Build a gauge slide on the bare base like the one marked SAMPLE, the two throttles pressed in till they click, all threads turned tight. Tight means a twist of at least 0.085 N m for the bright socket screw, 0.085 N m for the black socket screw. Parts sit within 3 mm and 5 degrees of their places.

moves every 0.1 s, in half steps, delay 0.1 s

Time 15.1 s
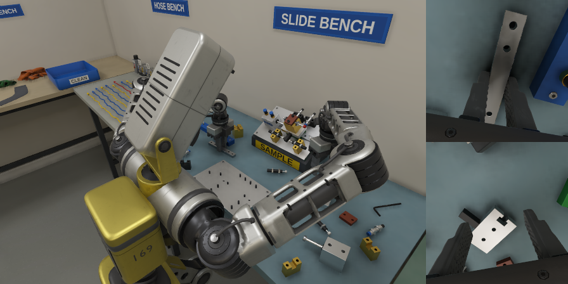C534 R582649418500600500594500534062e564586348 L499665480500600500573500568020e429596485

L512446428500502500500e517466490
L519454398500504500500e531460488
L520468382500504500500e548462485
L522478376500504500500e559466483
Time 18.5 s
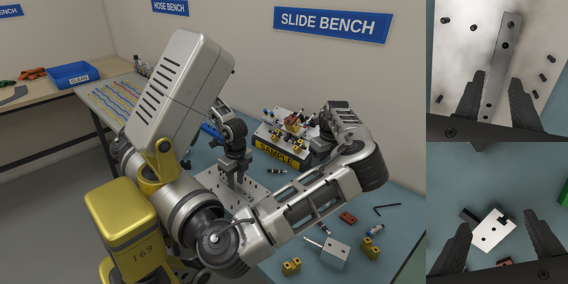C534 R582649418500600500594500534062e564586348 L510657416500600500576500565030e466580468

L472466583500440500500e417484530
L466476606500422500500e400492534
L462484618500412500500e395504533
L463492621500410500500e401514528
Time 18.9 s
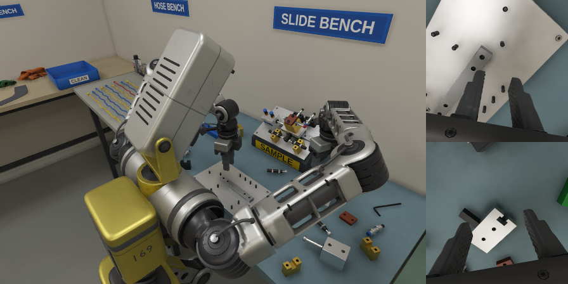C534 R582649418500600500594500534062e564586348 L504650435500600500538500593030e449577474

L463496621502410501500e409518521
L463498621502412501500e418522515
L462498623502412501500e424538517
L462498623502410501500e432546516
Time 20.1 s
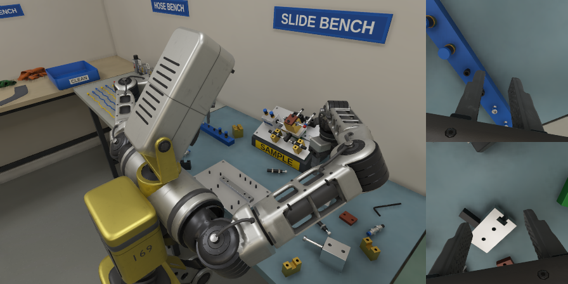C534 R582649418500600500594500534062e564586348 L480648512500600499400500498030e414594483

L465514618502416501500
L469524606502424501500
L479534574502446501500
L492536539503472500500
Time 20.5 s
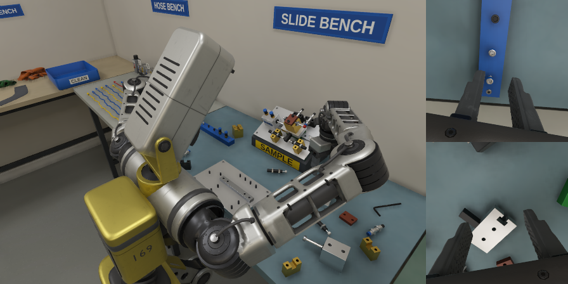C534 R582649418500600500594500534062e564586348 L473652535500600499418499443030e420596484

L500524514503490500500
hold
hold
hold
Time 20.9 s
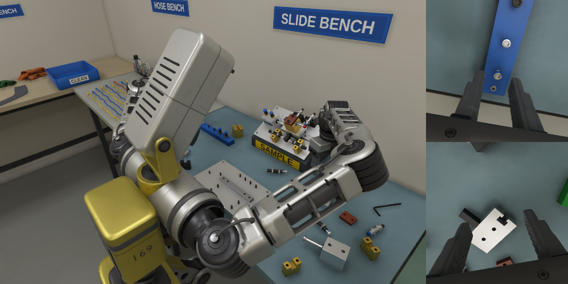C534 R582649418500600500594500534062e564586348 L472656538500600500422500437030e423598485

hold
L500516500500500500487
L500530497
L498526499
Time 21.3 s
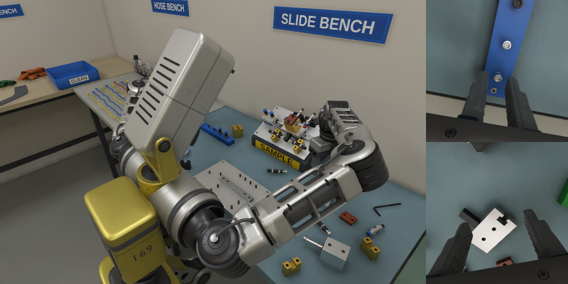C534 R582649418500600500594500534062e564586348 L472658538500600500422500437017e423598485

hold
L500500500
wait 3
L500500500500502500483
hold
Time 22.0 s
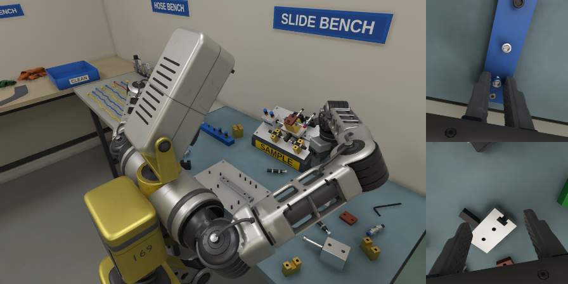C534 R582649418500600500594500534062e564586348 L472660537500600500422500437017e422600485

hold
hold
L500486500
L500462500
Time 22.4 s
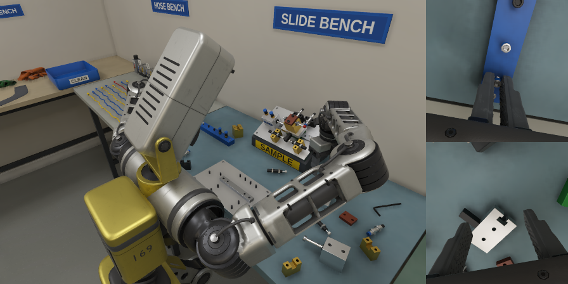C534 R582649418500600500594500534062e564586348 L472660537500600500422500438009e422600485

L505444486
L510444463500502500500
L517456431500504500500
L525470403500508500500
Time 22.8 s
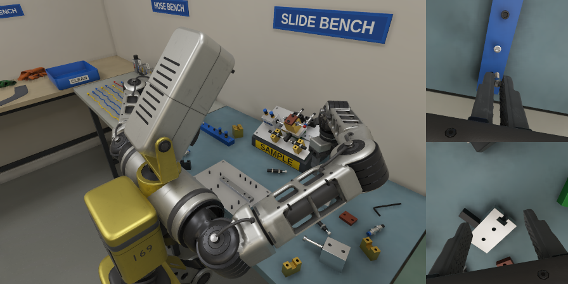C534 R582649418500600500594500534062e564586348 L473650532500600500421500438009e420596484

L531482384499510502500
L531490377499510502500
L532494376497508500500
L532496376498508499500
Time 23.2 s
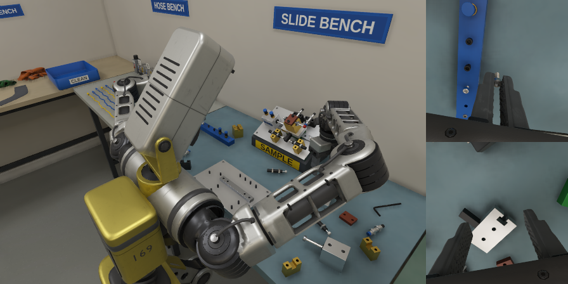C534 R582649418500600500594500534062e564586348 L480646508500600501417500444009e413595483

L532498376498510499500
L533500374497510500500e518480498
L533500374497510500500e530474499
L533498374497510500500e540470499
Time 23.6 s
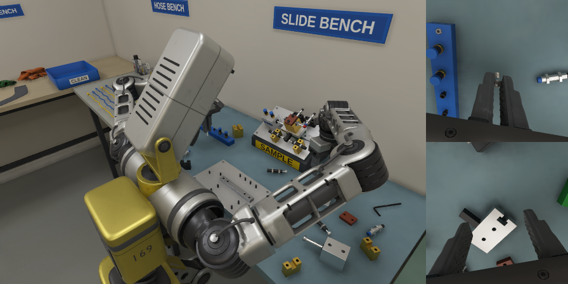C534 R582649418500600500594500534062e564586348 L486645482500600501414500449009e413593482

L532498373497508500500e551466497
L533500374498508499500e563462494
L533502374498510499500
L533504374497510500500
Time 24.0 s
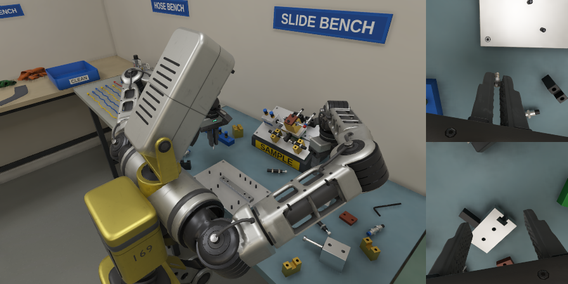C534 R582649418500600500594500534062e564586348 L493645456500600501411501455009e423586481

L533514378497510500500
L530526386497508500500
L523536413498506499500
L513540450e552496486
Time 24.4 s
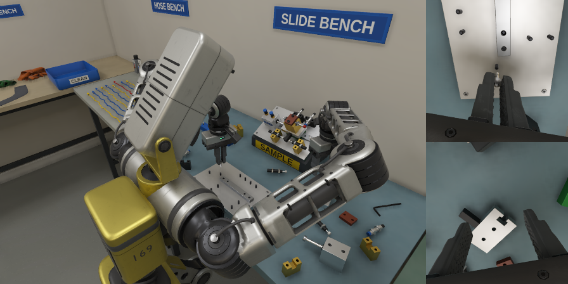C534 R582649418500600500594500534062e564586348 L499648432500600501408500461009e442579477

L506534482e523504495
Le508504499
L501504498
hold
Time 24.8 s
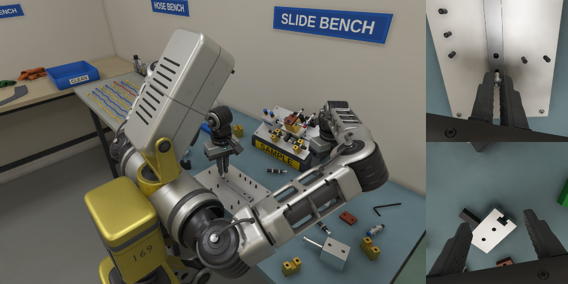C534 R582649418500600500594500534062e564586348 L500654428500600500408500462009e449579475

hold
L500506500
L500512500
L500514500
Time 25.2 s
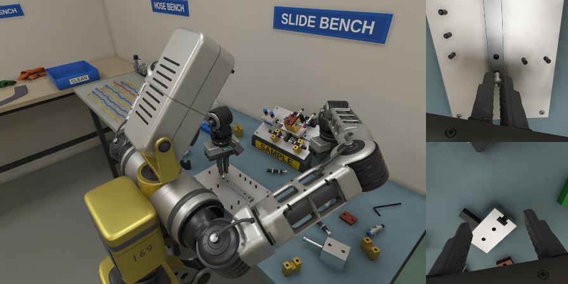C534 R582649418500600500594500534062e564586348 L500655428500600500408500462009e450579475

L500512500
hold
hold
hold
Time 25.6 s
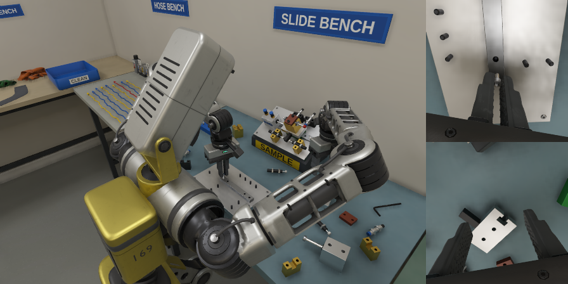C534 R582649418500600500594500534062e564586348 L500657428500600500408500462009e450580476

L501512498
L501522498
L500518500
hold
hold
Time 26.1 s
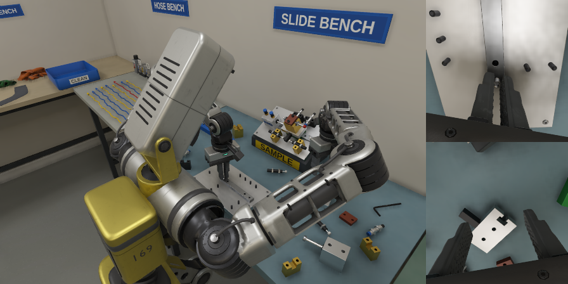C534 R582649418500600500594500534062e564586348 L500659427500600500408500462009e452581476

L499504502499550502500
L499504502500600500500
L499504502500622500500
L500504503500622500500e500516507
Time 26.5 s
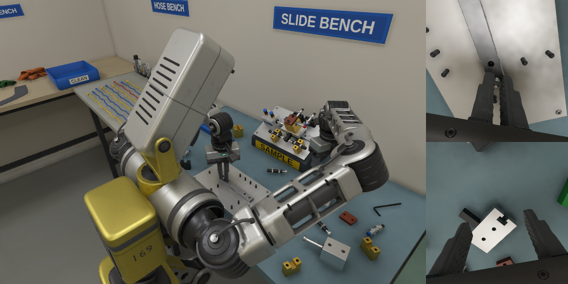C534 R582649418500600500594500534062e564586348 L500659427500600500400500495009e452583477

L502504501500622500500
L502504501500624500500
L502504501500624500500
L502502501500624500500
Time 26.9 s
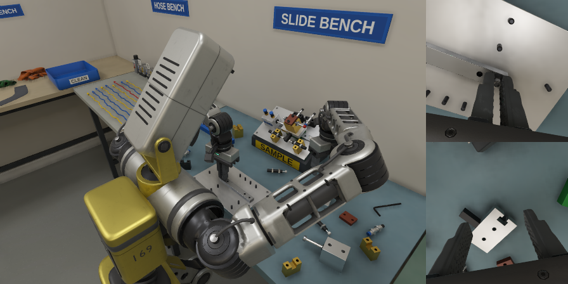C534 R582649418500600500594500534062e564586348 L500659427500600500433500574009e452587479

L503502500500624500500e500514507
L503502500500624500500
L503502500498624499500
L503502500498624499500
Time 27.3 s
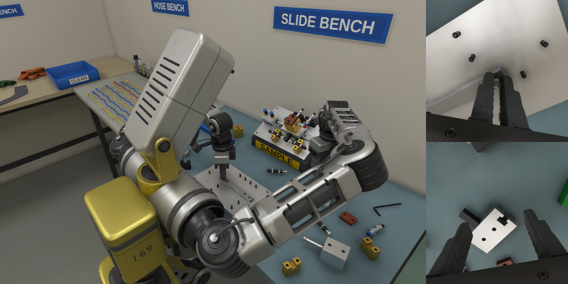C534 R582649418500600500594500534062e564586348 L499659428499600501516499599009e452590480

L503502500498624499500e499514504
L504502498498624499500
L502502497498622499500
L502502497500624500500
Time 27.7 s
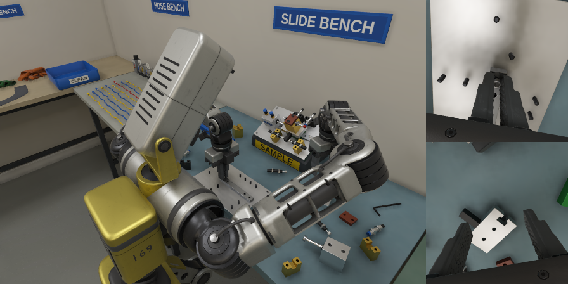C534 R582649418500600500594500534062e564586348 L500659428500600501587500549009e452594481

L502502497500624500500e503512502
L501502496499624502500
L500502497497624500500
L500502497499624502500e499514504
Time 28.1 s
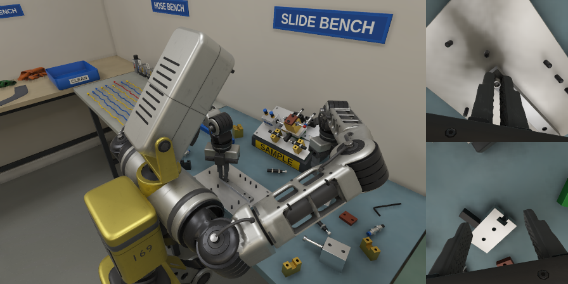C534 R582649418500600500594500534062e564586348 L500659428500600501593500464009e453597482

L500500497499624502500
L500500497499624502500
L500500497500624500500e502510501
L498500499500624500500
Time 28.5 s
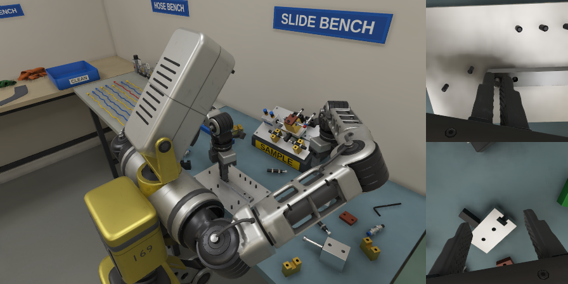C534 R582649418500600500594500534062e564586348 L500659428500600500530500405009e453600482

L498500499500624500500
L498500499499614502500e502510501
L498500499499572502500
L500500500500528500500
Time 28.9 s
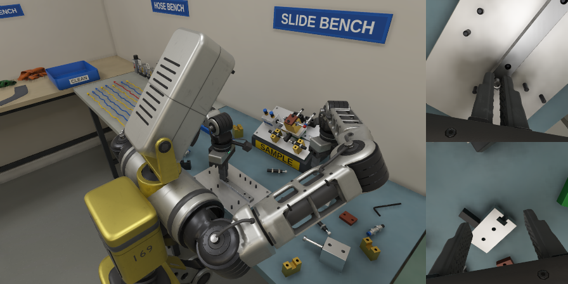C534 R582649418500600500594500534062e564586348 L500659428500600500446500416009e453602482

hold
hold
L499500502500500500510
L499500502500500500505
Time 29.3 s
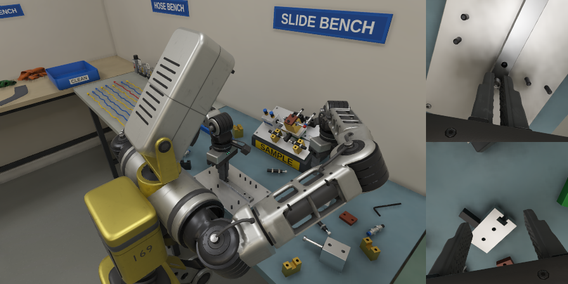C534 R582649418500600500594500534062e564586348 L500659428500600500436500423009e453603483

L500500500500492500500
L500500500500450500500
L500500500500404500500
L500500500500382500500e500486497
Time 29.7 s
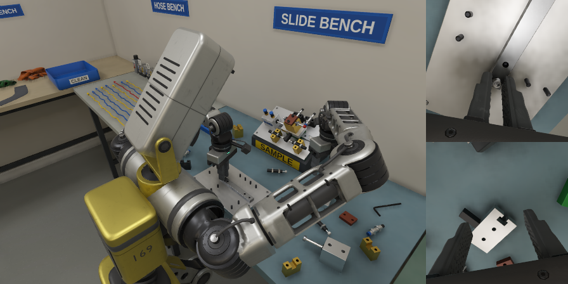C534 R582649418500600500594500534062e564586348 L500659428500600500447500415014e453602483

L501500498500378500500
L501500498500378500500
L500500500500378500500e498486499
L500500500500378500500
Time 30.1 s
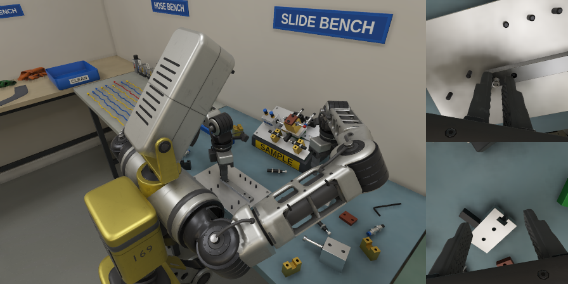C534 R582649418500600500594500534062e564586348 L500659427500600500531500405014e453600482

L500500500500378500500
L500500500500378500500e496484499
L500498500500378500500
L500498500500378500500
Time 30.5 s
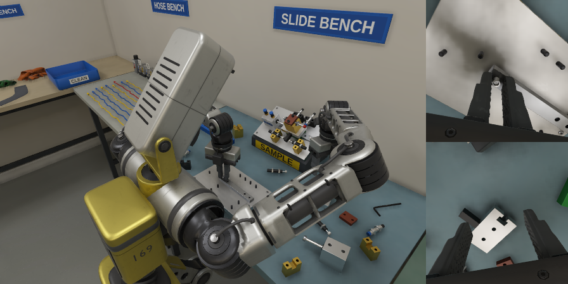C534 R582649418500600500594500534062e564586348 L500659428500600500593500464014e453597482

L500500500500378500500
L500502500500378500500e498482496
L500500500500378500500
L500498500501376498500
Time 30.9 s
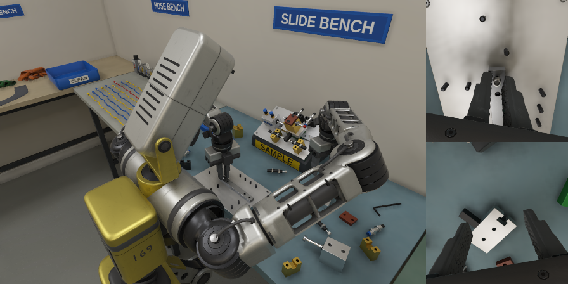C534 R582649418500600500594500534062e564586348 L500659428500600500586500550014e453594481

L500500500500376500500
L500500500500378500500e498482496
L500500500500378500500
L500500500501378498500
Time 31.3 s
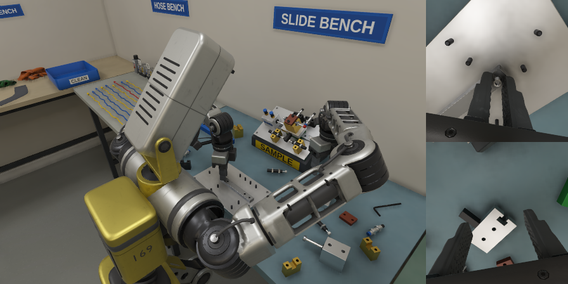C534 R582649418500600500594500534062e564586348 L500659428500600500515500599014e452591480

L500500500500378500500e497480493
L500500500500378500500
L500500500500378500500
L500500500500378500500e499478492
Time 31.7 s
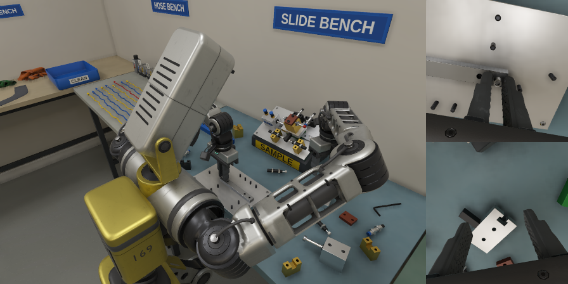C534 R582649418500600500594500534062e564586348 L500659428500600500432500574014e452587479

L500500500500378500500
L500500500500378500500
L500500500500386500500
L500500500500426500500
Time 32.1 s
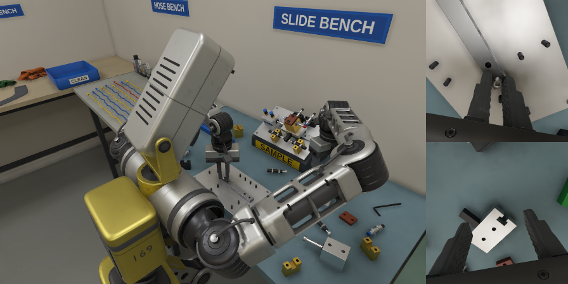C534 R582649418500600500594500534062e564586348 L500659428500600500400500494014e452583477

hold
L500500500500496500500
L500500500500500500500
hold
L500500500500500500486
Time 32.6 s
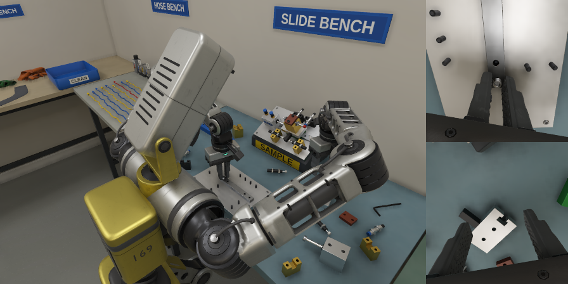C534 R582649418500600500594500534062e564586348 L500659428500600500408500462014e452581476

hold
hold
L500500500
L500500500500508500500
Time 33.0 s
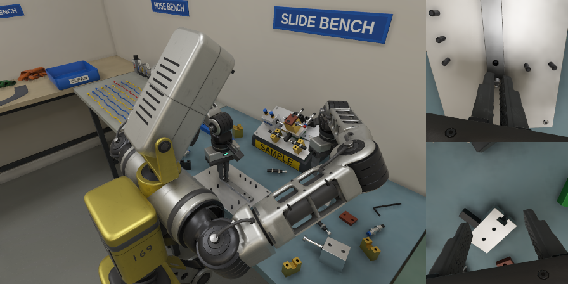C534 R582649418500600500594500534062e564586348 L500659428500600500408500462009e452581476

L500500500500550500500e500504503
L500500500500594500500
L500500500500618500500
L500500500500622500500
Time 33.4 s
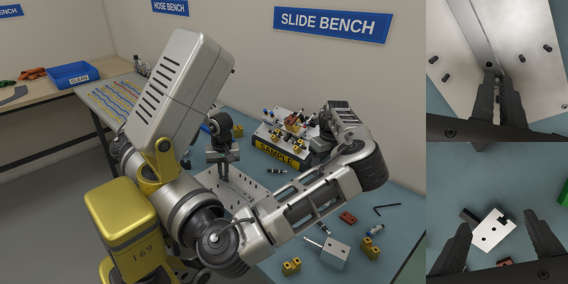C534 R582649418500600500594500534062e564586348 L500659427500600500400500506009e452583477

L502500501500622500500e500516507
L502500501500622500500
L503500500500622500500
L503500500500622500500
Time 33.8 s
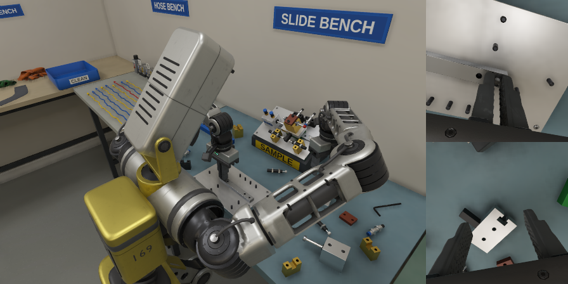C534 R582649418500600500594500534062e564586348 L500659428500600500442500582009e452587479

L503500500498622499500e502518504
L503500500498622499500
L503500500498622499500
L504500498498622499500e498512506
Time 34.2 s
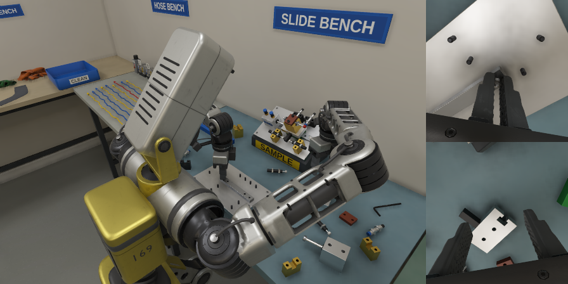C534 R582649418500600500594500534062e564586348 L500659428499600500527500596009e452591480

L502500497498624499500
L502500497498624499500
L502500497498622499500
L502500497498622499500e500512503
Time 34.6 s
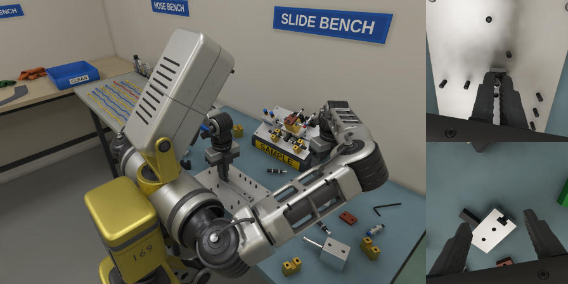C534 R582649418500600500594500534062e564586348 L500659428500600500592500539009e452594481

L502500497498622499500
L502500497500622500500
L501500496500624500500
L501500496499624502500e504510501
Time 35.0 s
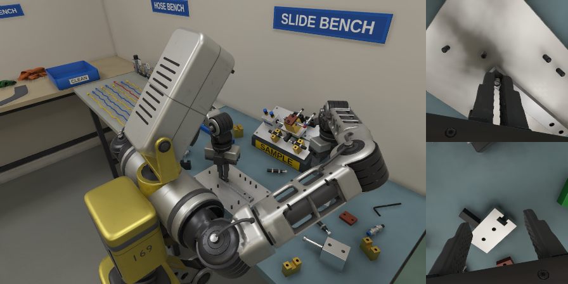C534 R582649418500600500594500534062e564586348 L500659428500600501588500453009e453597482

L500500497499622502500
L500500497499622502500
L500500497500622500500e500510503
L500500497500622500500
